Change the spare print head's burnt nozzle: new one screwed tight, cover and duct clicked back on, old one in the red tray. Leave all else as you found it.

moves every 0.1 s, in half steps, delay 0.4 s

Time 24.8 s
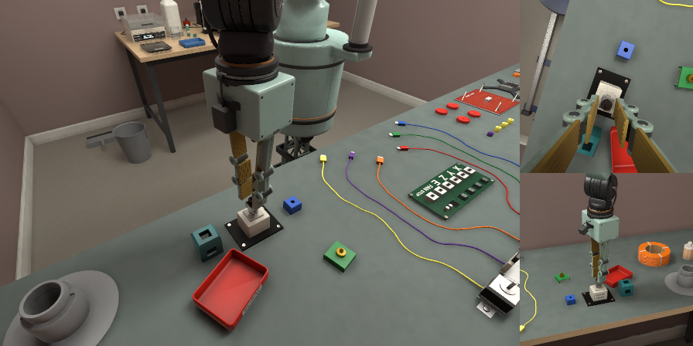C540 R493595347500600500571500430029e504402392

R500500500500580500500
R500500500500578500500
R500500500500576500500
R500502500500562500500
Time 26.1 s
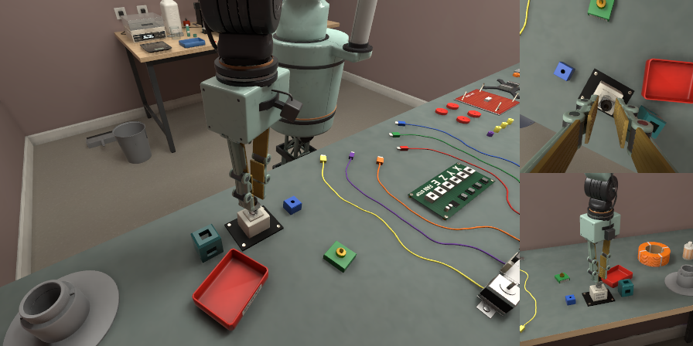C540 R493596347500600500442500419029e504403391

hold
hold
hold
R500496500500484500500
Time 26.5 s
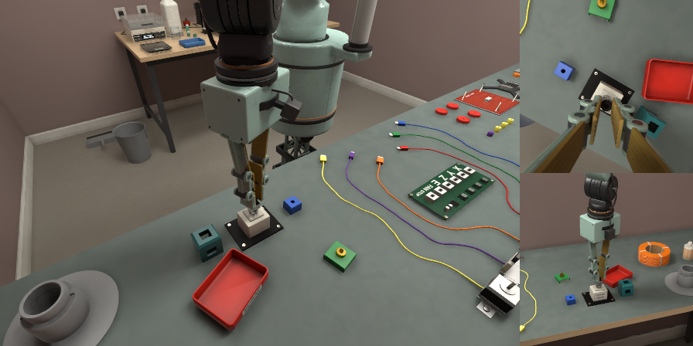C540 R493596347500600500442500418018e504403391

R500494500500466500500
R500492500500446500500
R500492500500428500500
R500492500502422501500
R500492500502422501500
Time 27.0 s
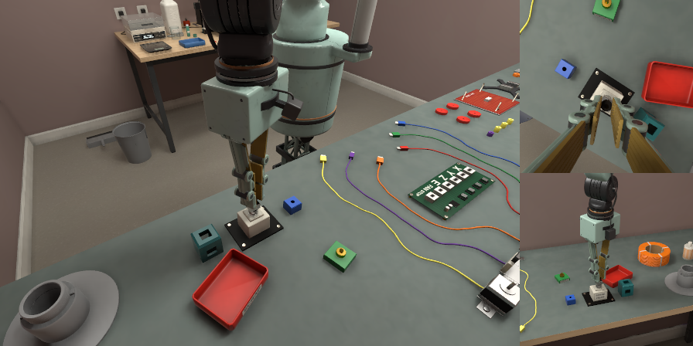C540 R493596347500600500450500414018e504403391

R500492500500422500500
R500492500499420497500
R500494500500420500500
R500494500501422503500
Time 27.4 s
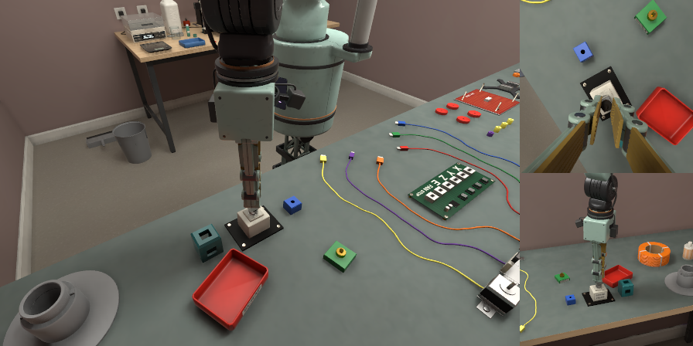C540 R493596347499600500501500400018e504403391

R500494500499422502500
R500494500499420497500
R500494500500420500500
R500494500501422503500
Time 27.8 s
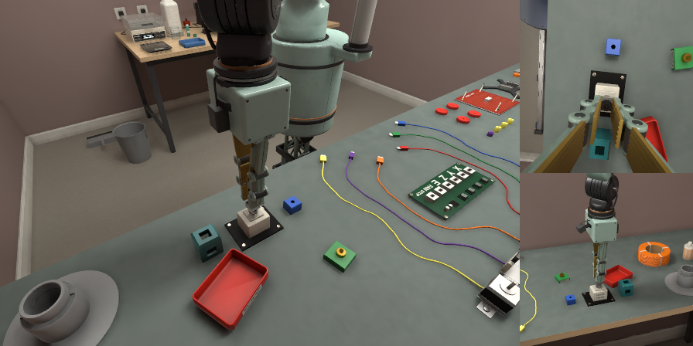C540 R493596347500600500558500419018e504403391

R500494500499422502500
R500494500501420498500
R500494500500420500500
R500494500500420500500
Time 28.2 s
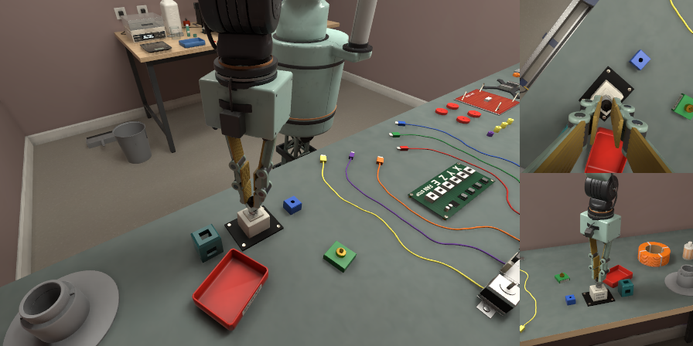C540 R493596347500600500594500466018e504403391

R500494500498422499500
R500494500500422500500
R500494500501420503500
R500494500500420500500
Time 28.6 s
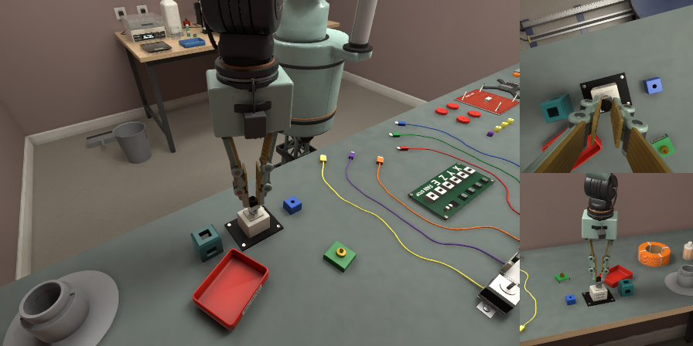C540 R493596347500600500596500526018e504403391

R500494500498422499500
R500494500500422500500
R498494499501420503500
R500494500500420500500
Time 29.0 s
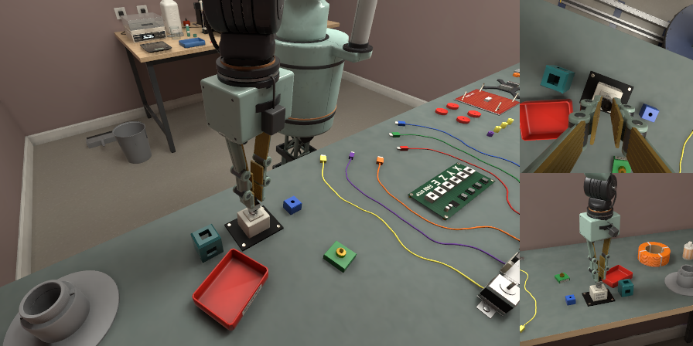C540 R493596347499600501564500577018e505403391

R500494500498422496500
R500496500500422500500
R498496499499422504500
R500496500499420502500
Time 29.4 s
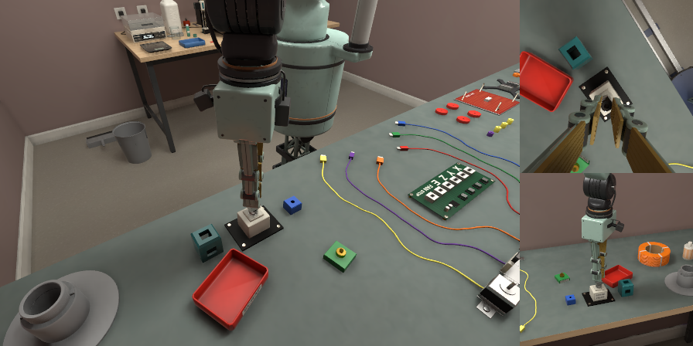C540 R493596347499600501509499600018e505403391

R500496500499420497500
R500496500500422500500
R498496499499424502500
R498496499500448500500
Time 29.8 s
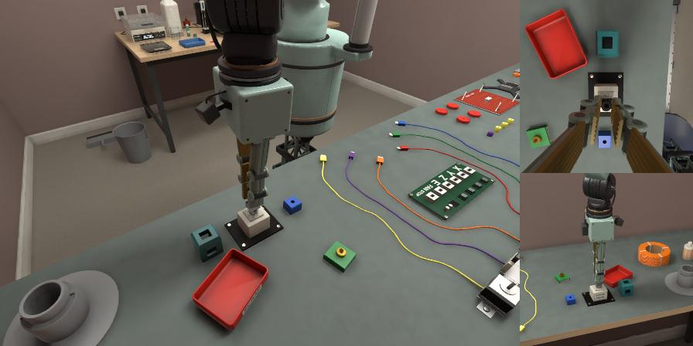C540 R493596347499600500451499587018e505403391

hold
R500496500500498500500
hold
hold
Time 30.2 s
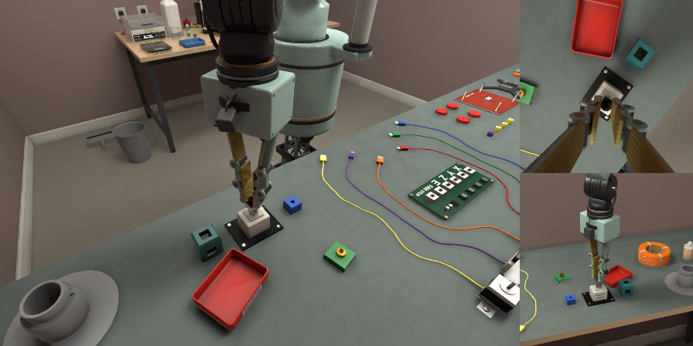C540 R493596347500600500411500546018e504402391

R500484500
R499470497
R495456485
R491450466
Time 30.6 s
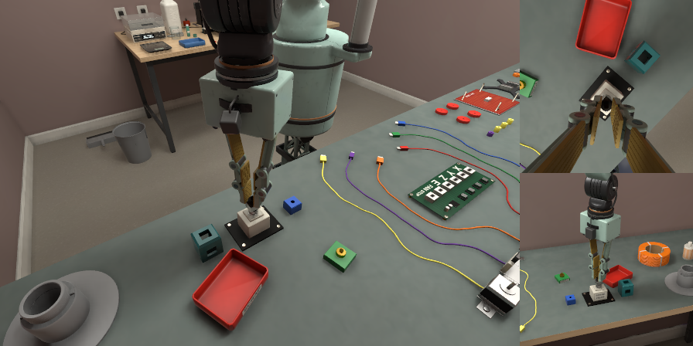C540 R493596347500600501409500542018e504403391

R486478448500502500500
R488498459
R495502485
hold
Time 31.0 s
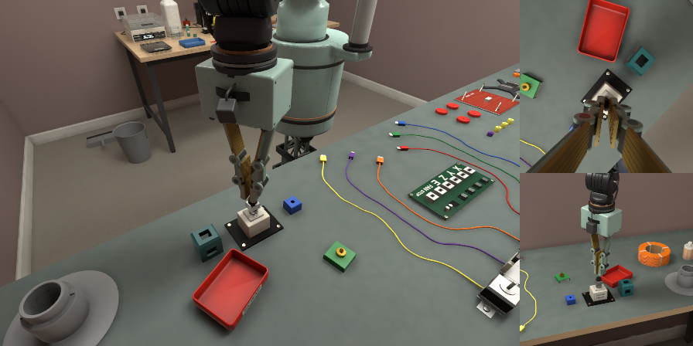C540 R492589345500600500410500543008e505400394

hold
hold
R504500512500516500532
R507502526500532500500
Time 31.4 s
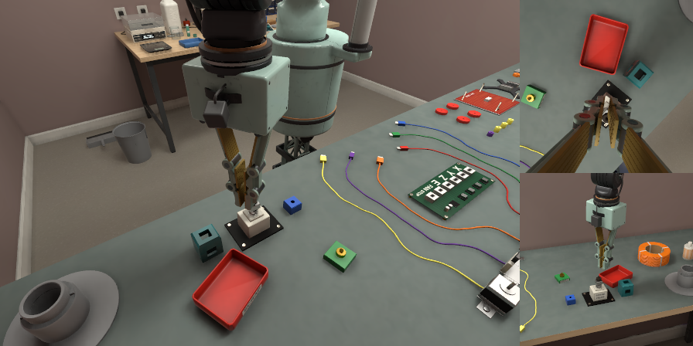C540 R490588338500600501410500543008e504401393

R508502532500538500500
R508500532500538500500
R508502529500536500500
R506500520500540500500
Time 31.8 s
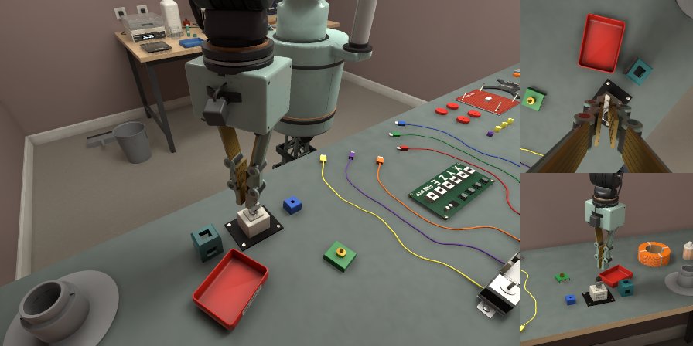C540 R491588340500600500414500551008e505400394

R502500511503556499500
R501500503503572499500
R500502500500580500500
R501500498500582500500
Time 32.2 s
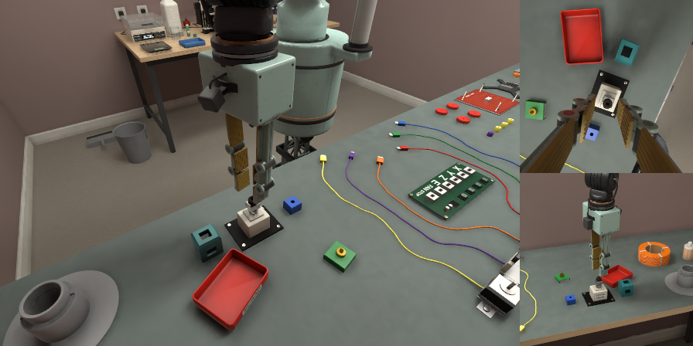C540 R493589346500600499432501573040e505398396

R500500500500582500500
R500500500500580500500
R500500500500580500500
R500500500500580500500
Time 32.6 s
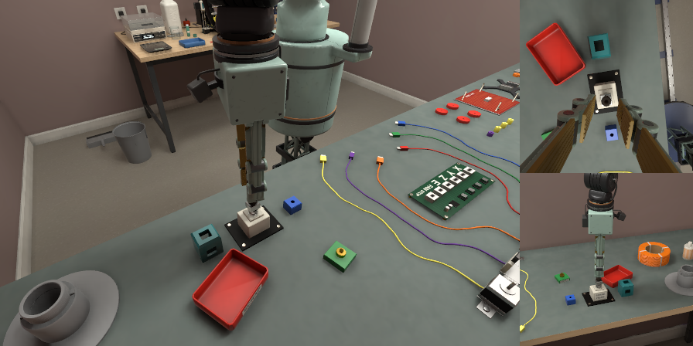C540 R493589347500600499480500598040e505397396

R500500500500580500500
R500500500500582500500
R500500500500582500500
R500500500500580500500
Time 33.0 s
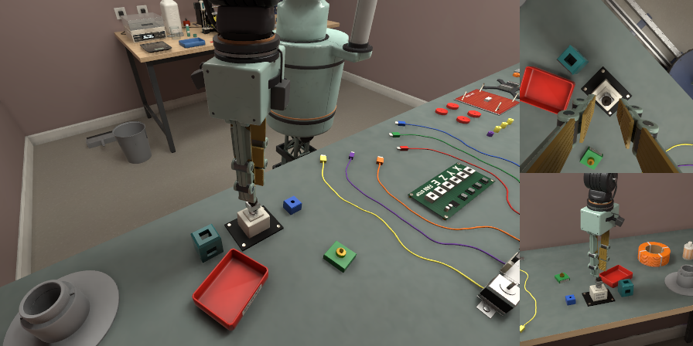C540 R493589347500600500541501591040e506397396

R500500500500580500500
R500500500500582500500
R500500500500582500500
R500500500500566500500
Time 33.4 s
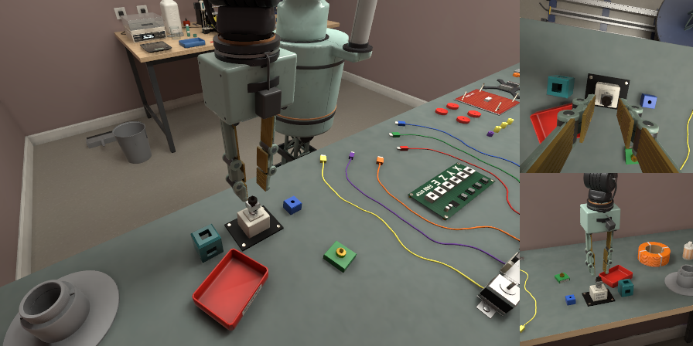C540 R493589347499600500587501550040e506398396

R500500500500532500500
hold
hold
R500518500498510499500
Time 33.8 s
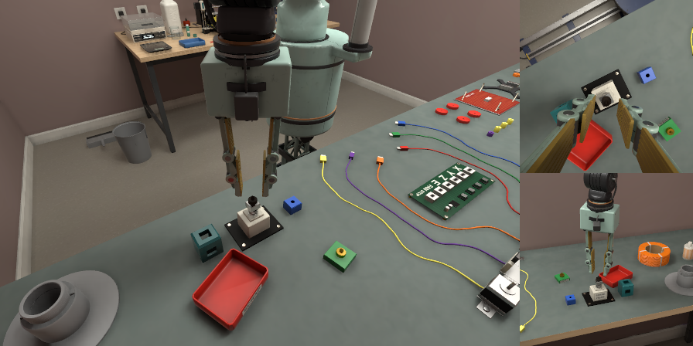C540 R493589347499600500600501491040e506398396

R500534500498522499500
R498536499500526500500
R500524500500524500500
R500512500500514500500
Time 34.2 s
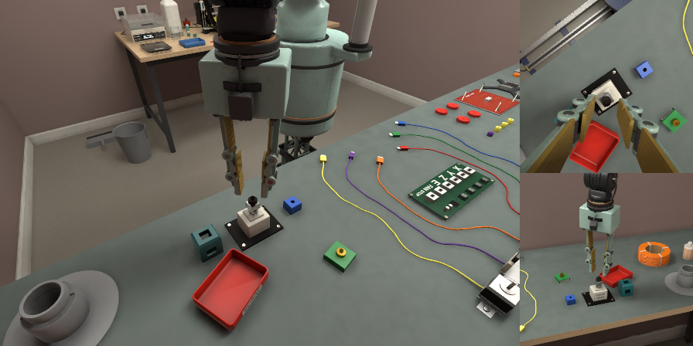C540 R493589347500600500598500482040e506398396

R500506500
hold
R500498500500500500469
hold
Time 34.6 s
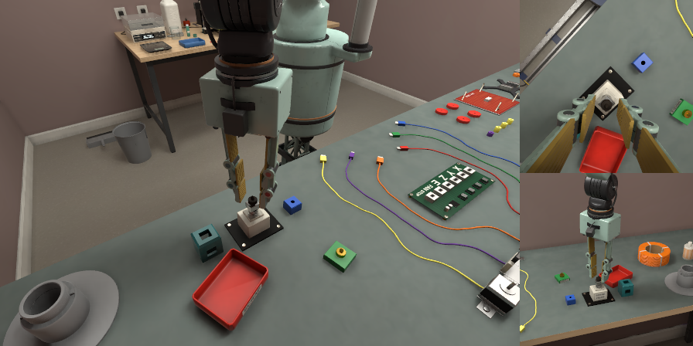C540 R493595347500600500594500466040e504402392

R500500500
hold
hold
hold
hold
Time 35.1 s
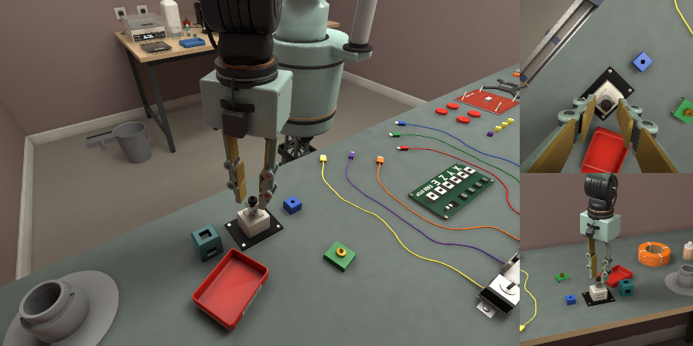C540 R493596347500600500593500464034e504403391

hold
R500496500500484500500
R500494500500466500500
R500492500500444500500
R500492500500428500500
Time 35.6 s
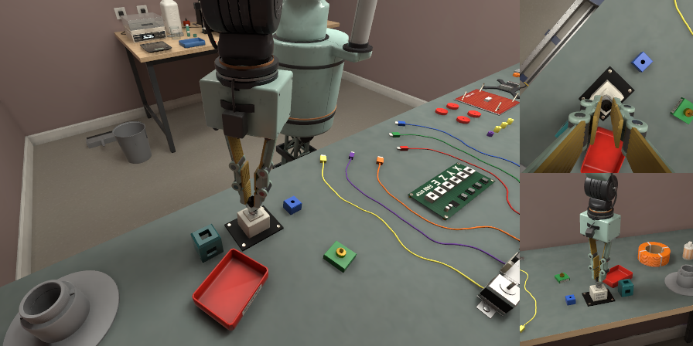C540 R493596347500600500593500464018e504403391

R500492500500422500500
R500492500500422500500
R500492500500422500500
R500492500500420500500
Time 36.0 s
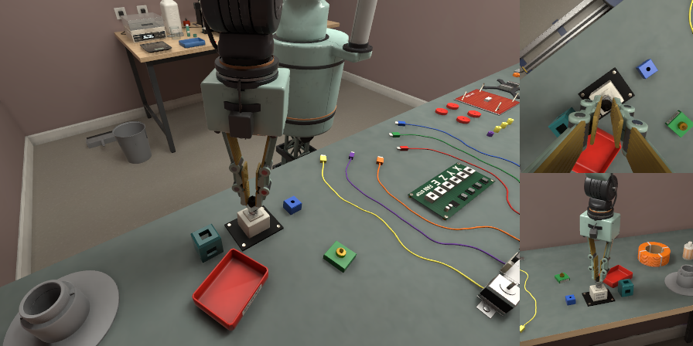C540 R493596347500600500599500489018e504403391

R500492500500420500500
R500492500500422500500
R500494500500422500500
R500494500500420500500
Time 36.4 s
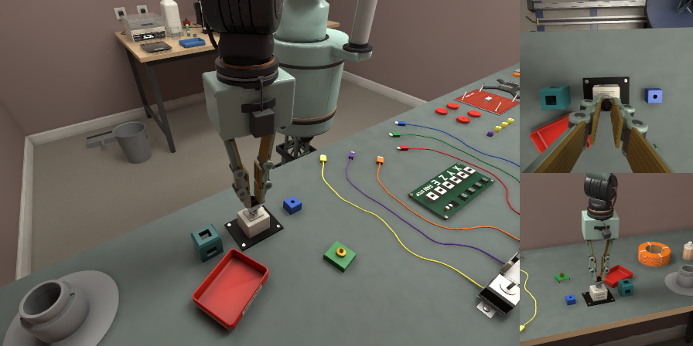C540 R493596347500600500588500547018e504403391

R500494500500420500500
R500494500500422500500
R500494500500422500500
R500494500500420500500
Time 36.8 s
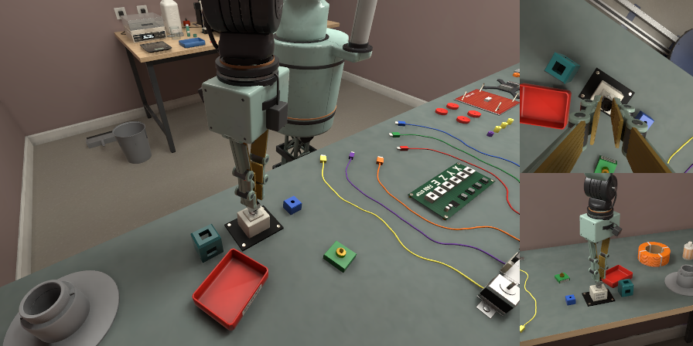C540 R493596347500600500546500589018e504402391

R500494500500420500500
R500494500500422500500
R500494500500422500500
R500494500500420500500
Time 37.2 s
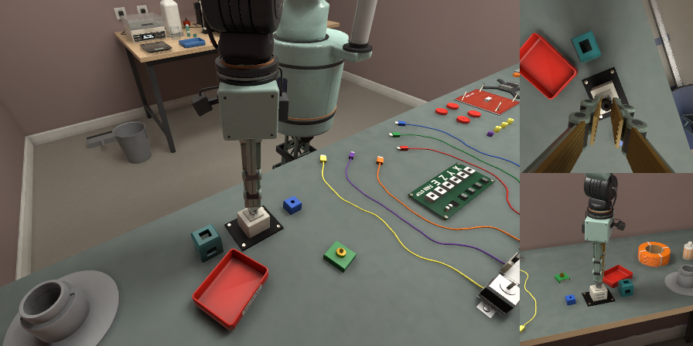C540 R493596347500600500487500599018e504402391

R500494500500422500500
R500494500500448500500
R500494500500480500500
hold
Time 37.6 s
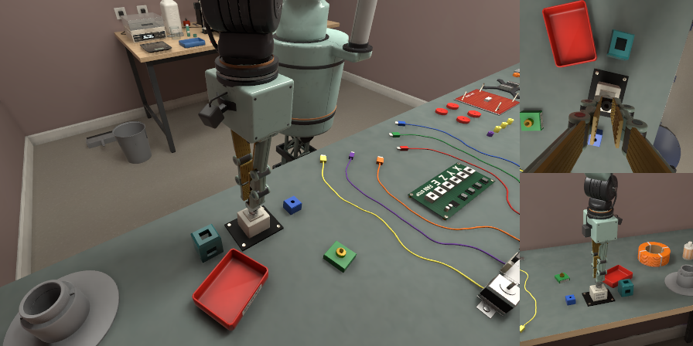C540 R493596347500600500433500574018e504402391

hold
R500494500500500500511
hold
hold
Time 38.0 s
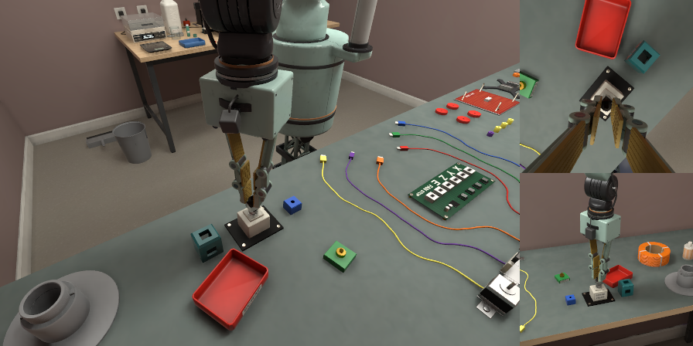C540 R493596347500600500410500543018e504402391

R500494500
hold
hold
R500502500500514500500
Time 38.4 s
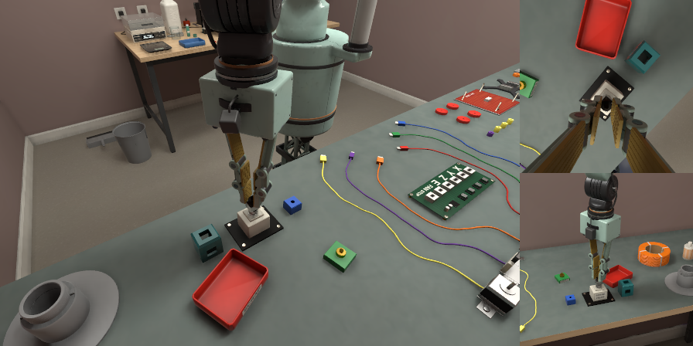C540 R493596347500600500410500543019e504402391

R500500500500546500500
R500500500500570500500
R500500500500580500500
R500500500500582500500
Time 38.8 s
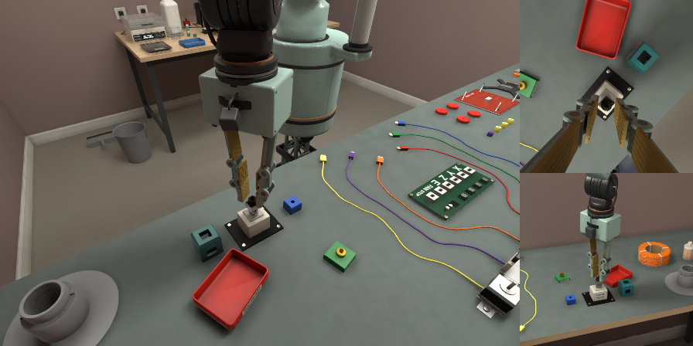C540 R493595347500600500410500543029e504402392

R500500500500580500500
R500500500500580500500
R500500500500580500500
R500500500500580500500
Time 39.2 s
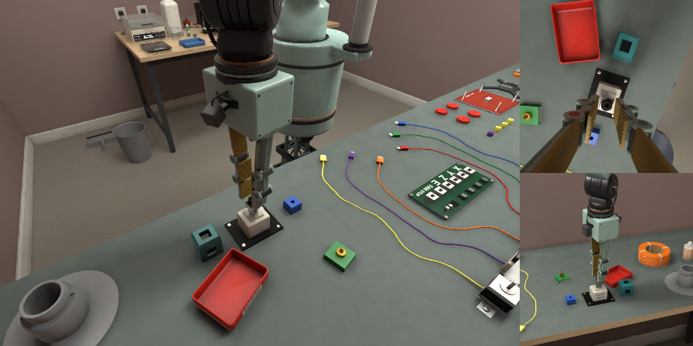C540 R493595347500600500438500579029e504402392

R500500500500582500500
R500500500500582500500
R500500500500580500500
R500500500500580500500
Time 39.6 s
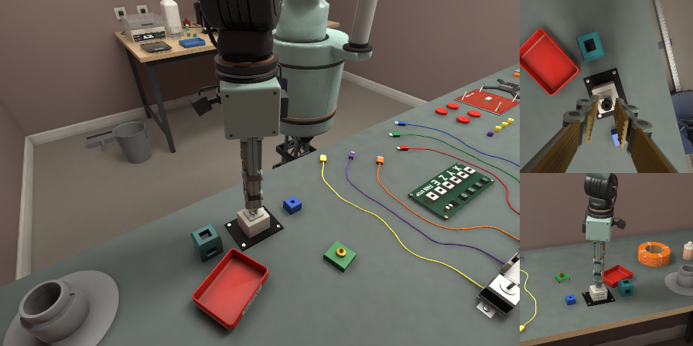C540 R493595347500600500495500600029e504402392

R500500500500580500500
R500500500500582500500
R500500500500582500500
R500500500500580500500
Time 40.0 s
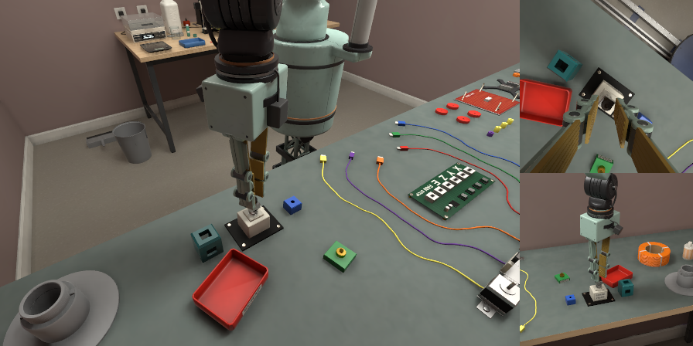C540 R493595347500600500554500584029e504402392

R500500500500580500500
R500500500500580500500
R500500500500580500500
R500500500500580500500
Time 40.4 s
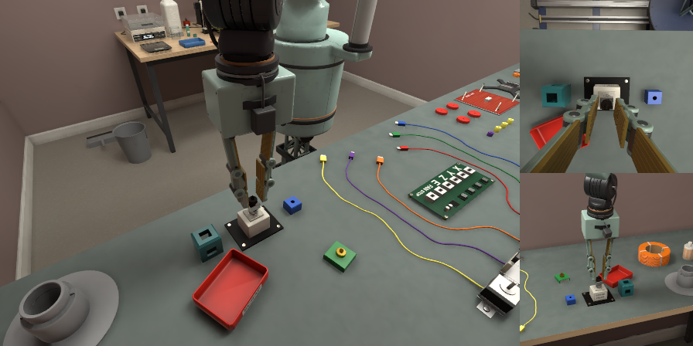C540 R493595347500600500593500536029e504402392

R500500500500580500500
R500500500500582500500
R500500500498582499500
R500500500498580499500
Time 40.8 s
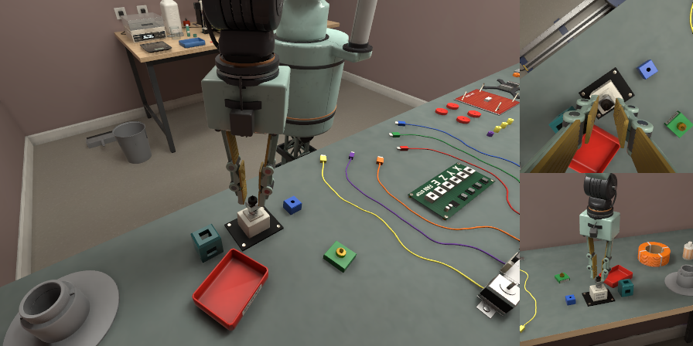C540 R493595347499600500597501476029e505402392

R499500502500580500500
R500500500500580500500
R500500500500580500500
R500500500500582500500
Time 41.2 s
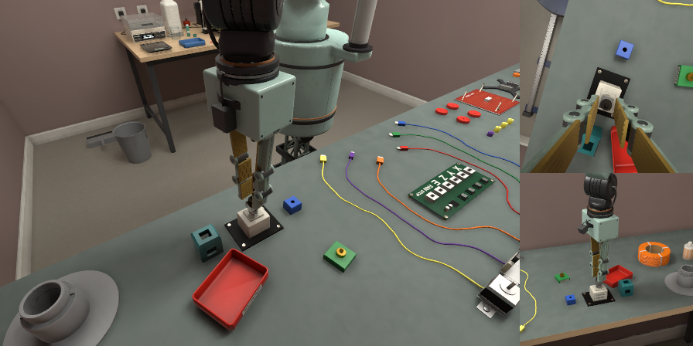C540 R493595347499600500570500429029e505402392

R500500500500582500500
R500500500500580500500
R500500500500580500500
R500500500500580500500
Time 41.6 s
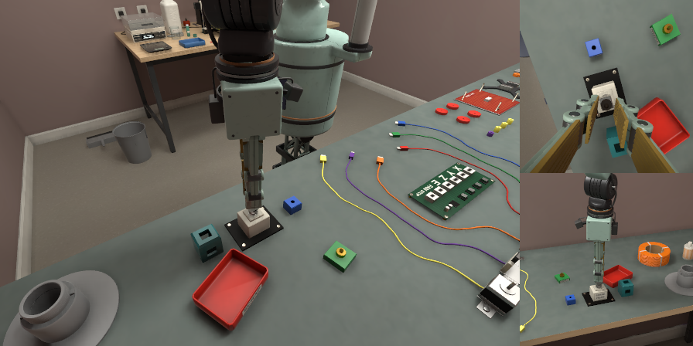C540 R493595347500600500508500400029e504402392

R500500500500580500500
R500500500500580500500
R500500500500580500500
R500500500500580500500
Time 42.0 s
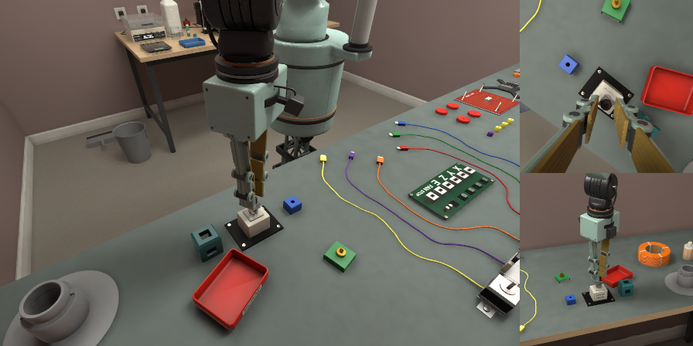C540 R493595347500600500449500414029e504402392

R500502500500564500500
R500506500500546500500
R500506500500524500500
hold
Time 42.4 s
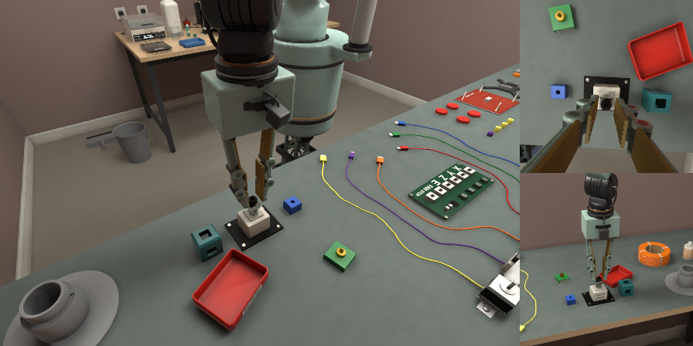C540 R493595347500600500408500460029e504402392

hold
R500498500499500502480
hold
hold
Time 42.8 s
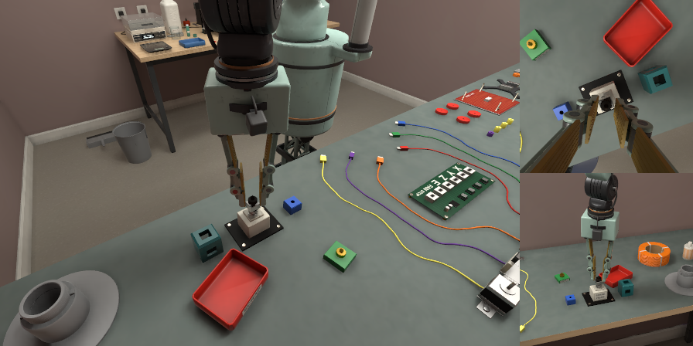C540 R493596347500600501400500496029e504403391

hold
hold
hold
hold
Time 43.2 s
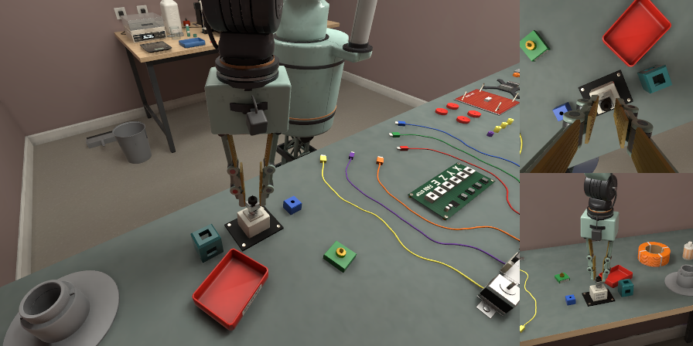C540 R493596347499600500400499496029e504402391

hold
R500500500
hold
hold
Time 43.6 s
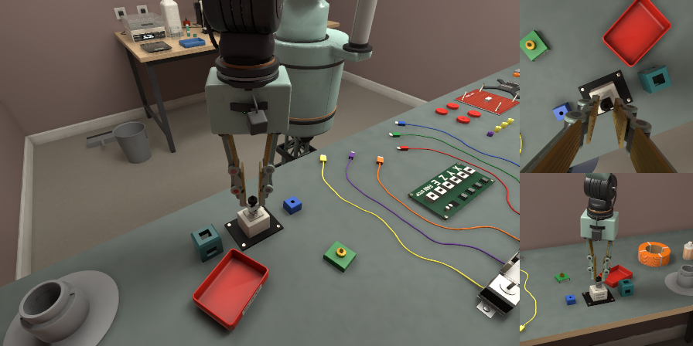C540 R493596347499600500400499496020e504402391

hold
R500496500500484500500
R500494500500464500500
R500492500500444500500
R500492500501428498500
R500492500501420498500
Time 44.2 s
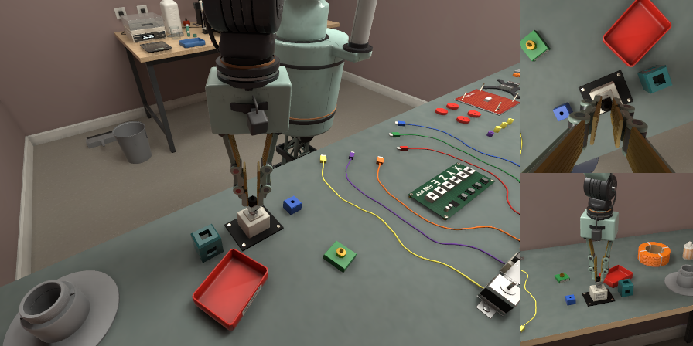C540 R493596347499600500400499496018e505402391

R500492500500420500500
R500494500500420500500
R500494500500418500500
R500494500500418500500
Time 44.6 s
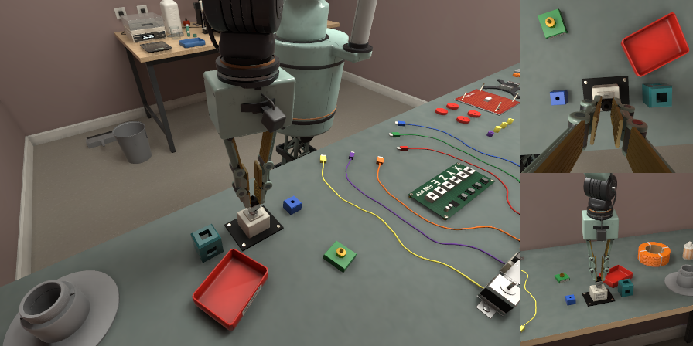C540 R493596347500600500410500457018e504402391

R500494500500420500500
R500494500500420500500
R500494500500420500500
R500494500501418503500
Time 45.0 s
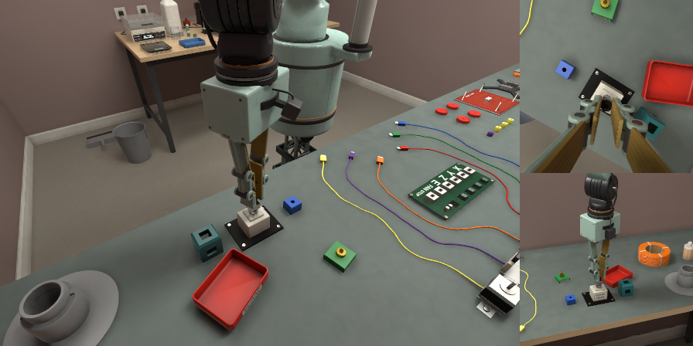C540 R493596347500600500452500412018e504402391

R500494500500418500500
R500494500499420497500
R500494500500420500500
R500494500501418503500
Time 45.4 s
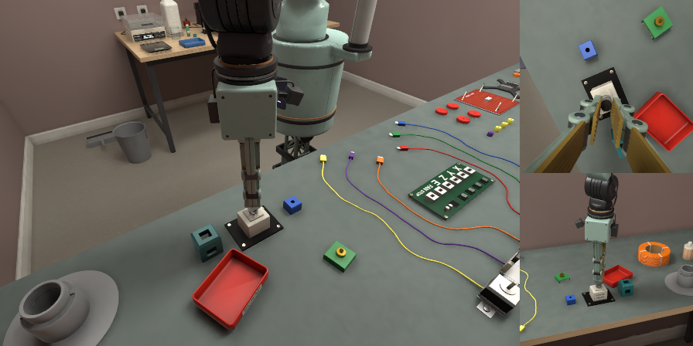C540 R493596347500600500511500401018e504402391

R500494500500418500500
R500494500501420498500
R500494500499420502500
R500494500499418502500
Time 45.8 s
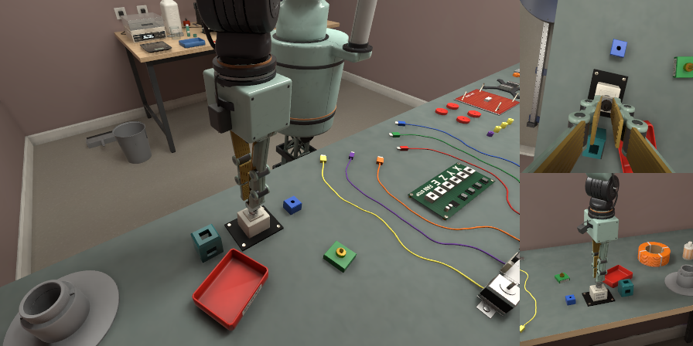C540 R493596347500600500567500426018e504402391

R500494500500418500500
R500494500500420500500
R500494500500420500500
R500494500500418500500
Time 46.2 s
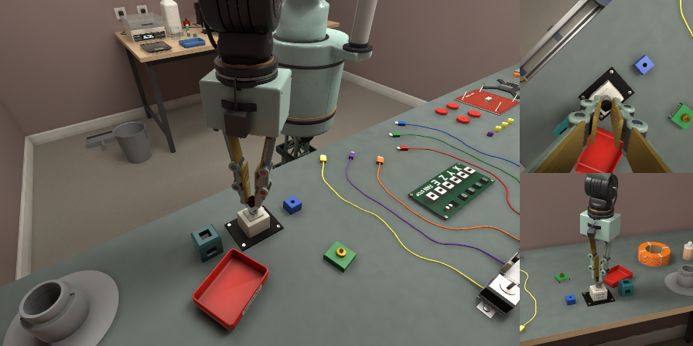C540 R493596347500600500596500471018e504402391

R500494500499418502500
R500496500500418500500
R500496500501420498500
R500496500501420503500
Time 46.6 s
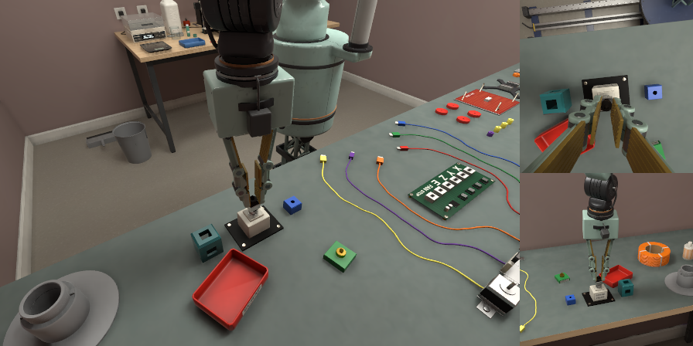C540 R493596347501600500592500539018e504402392

R500496500501418503500
R500496500499418497500
R500496500499420494500
R500496500499420502500
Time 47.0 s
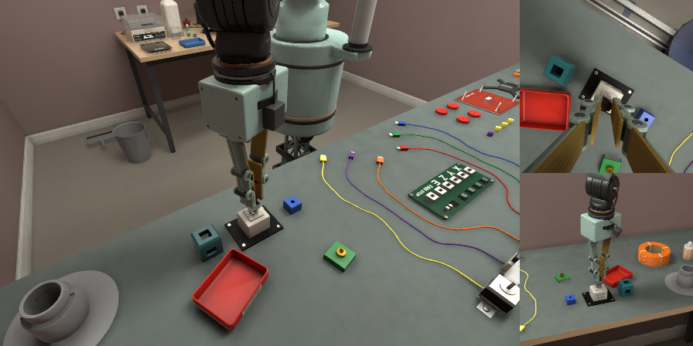C540 R493595347501600500552500586018e504402392

R498496499500418507500
R500496500500418500500
R500496500500420493500
R500496500500420500500
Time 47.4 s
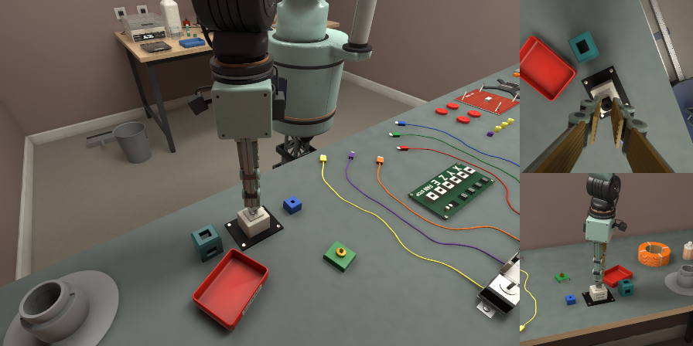C540 R493595347503600499492501600018e502402392

R500496500498420506500
R500496500499440502500
R500496500499472494500
hold
